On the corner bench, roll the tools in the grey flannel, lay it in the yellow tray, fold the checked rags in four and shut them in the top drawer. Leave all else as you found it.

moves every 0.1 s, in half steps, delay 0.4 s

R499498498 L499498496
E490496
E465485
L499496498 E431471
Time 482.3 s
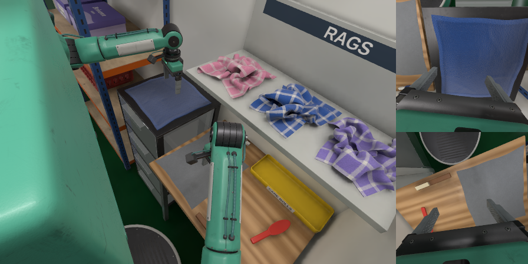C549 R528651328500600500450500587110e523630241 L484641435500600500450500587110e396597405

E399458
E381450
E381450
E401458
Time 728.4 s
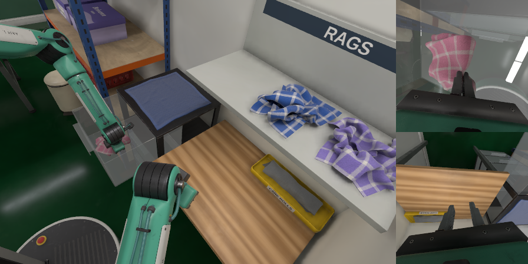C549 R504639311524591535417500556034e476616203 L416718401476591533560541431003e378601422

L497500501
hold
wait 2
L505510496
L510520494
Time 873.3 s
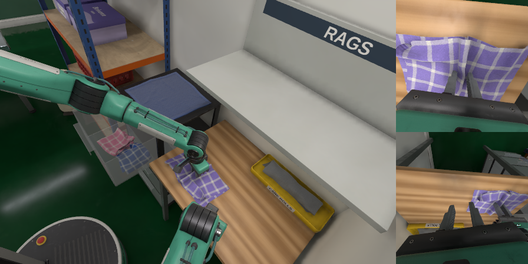C549 R526668301523591535416500555032e473618197 L517692355507600504443500582022e426608370

hold
L494508503500500500495
hold
hold
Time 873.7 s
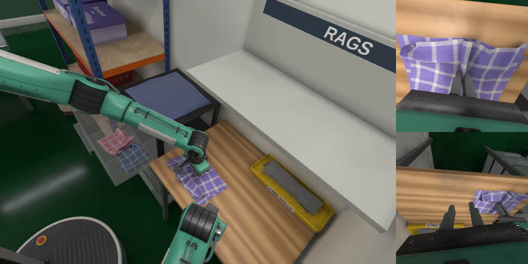C549 R526668301523591535416500555032e473618197 L517692355506600505443500582006e426608370

L494506503
L494504503
L494502503
L494500503
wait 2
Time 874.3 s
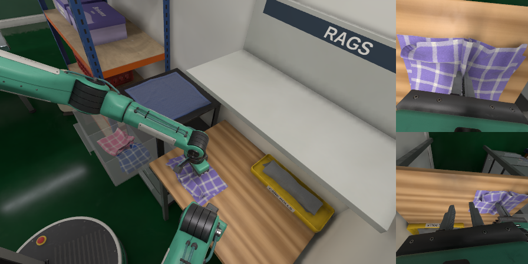C549 R526668301523591535416500555032e473618197 L517692355507600504443500582003e426608370

hold
L495492502
L495484502
L496476500
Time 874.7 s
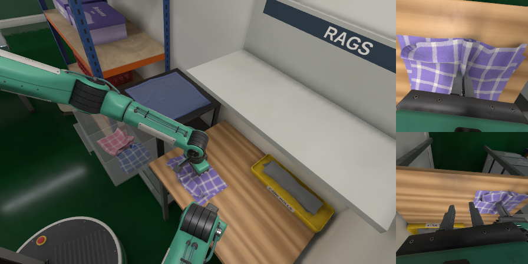C549 R526668301523591535416500555032e473618197 L517692355507600504443500582003e425608370

L496472500
L496470500
L496470500
L496474500
L495482502
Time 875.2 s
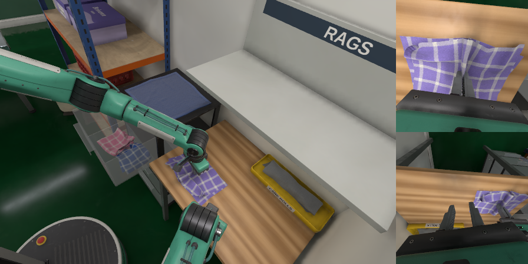C549 R526668301523591535416500555032e473618197 L516689355506600505443500582003e425608372

hold
hold
hold
hold
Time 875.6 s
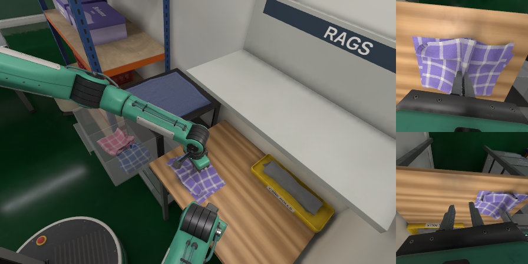C549 R526668301523591535416500555032e473618197 L516684355506600505443500582003e424607375

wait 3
L494484499
L492470498
L492456498500498500500e502482517
L490448497
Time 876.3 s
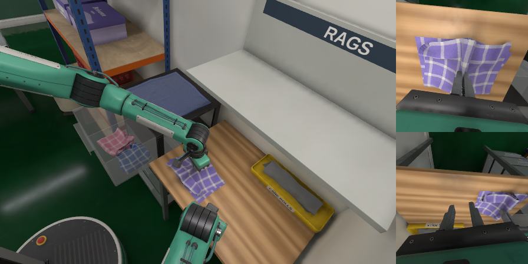C549 R526668301523591535416500555032e473618197 L516683355506600505443500582003e424607376

L489444496499498502500
L486446492
L484446491499498502500
L480446491499496502500
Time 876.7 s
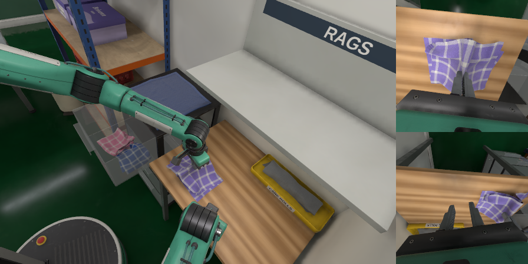C549 R526668301523591535416500555032e473618197 L515678354506600505443500582003e423606379

L478448490499494502500
L476450489500494500500
L474450486500494500500
L472452485499494502500e498488517
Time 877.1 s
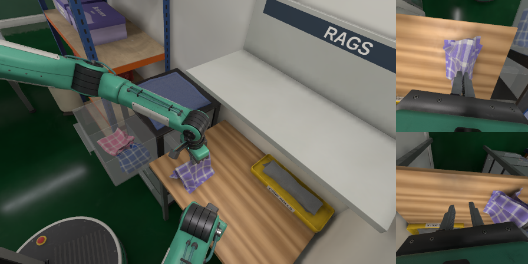C549 R526668301523591535416500555032e473618197 L512665353505600504441500581003e422603384

L473452487497494501500
L473454487497494501500
L476462489499496502500
L483472493
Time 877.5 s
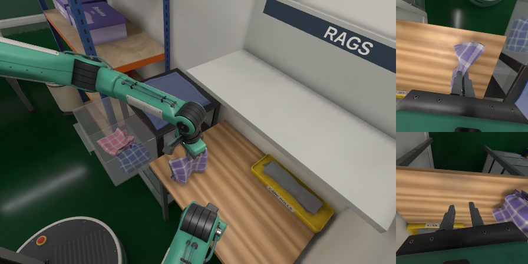C549 R526668301523591535416500555032e473618197 L508655350505600504438500578003e421602388

L490484497
L496494500500498500500
hold
hold
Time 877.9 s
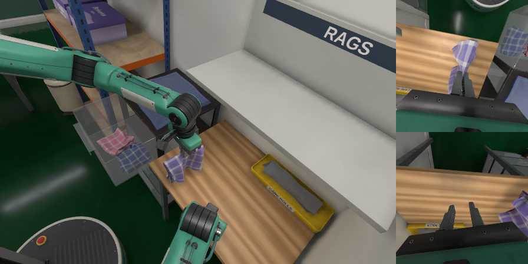C549 R526668301523591535416500555032e473618197 L503647347504600504435500576003e420600391

hold
hold
hold
hold
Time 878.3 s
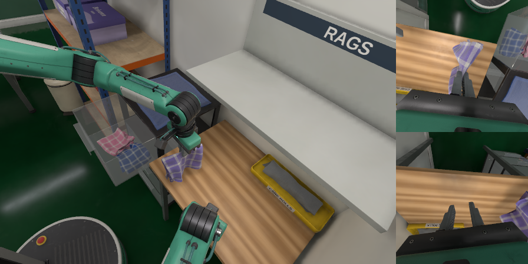C549 R526668301523591535416500555032e473618197 L502646347504600504435500576003e420599392

hold
hold
hold
hold
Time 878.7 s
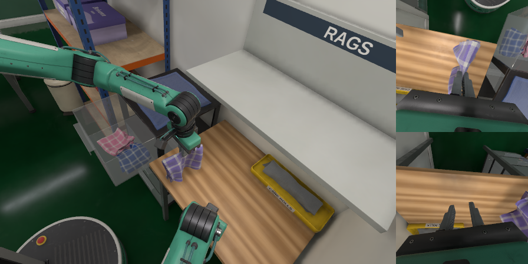C549 R526668301523591535416500555032e473618197 L502646347504600504435500576003e420599392

hold
hold
hold
hold
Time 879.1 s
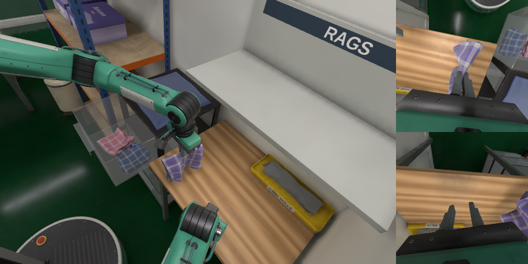C549 R526668301523591535416500555032e473618197 L502646347504600504435500576003e420599392

hold
hold
hold
hold
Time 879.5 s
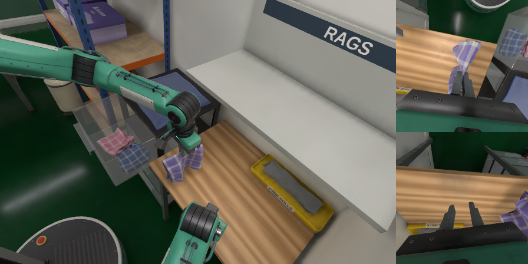C549 R526668301523591535416500555032e473618197 L502646347504600504435500576003e420599392

L495496502
L481490506498500499500
L463484509
L444476515496500500500
L433470518494500499500
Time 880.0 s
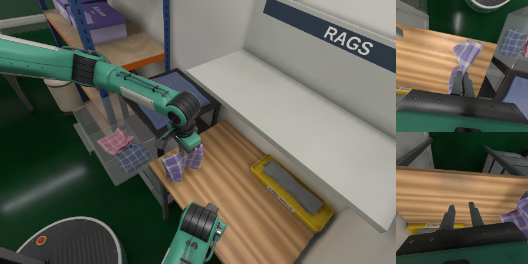C549 R526668301523591535416500555032e473618197 L502646347504600504435500576003e420599392

L428468520
L428470520496500500500
L428470520496500500500e451496544
L428470520496500500500
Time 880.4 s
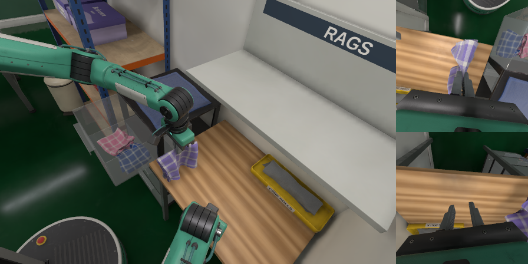C549 R526668301523591535416500555032e473618197 L496643349505600502435501576003e415600397

L430472523496500500500
L432476529494500499500
L432482536494500499500
L436486542494500499500
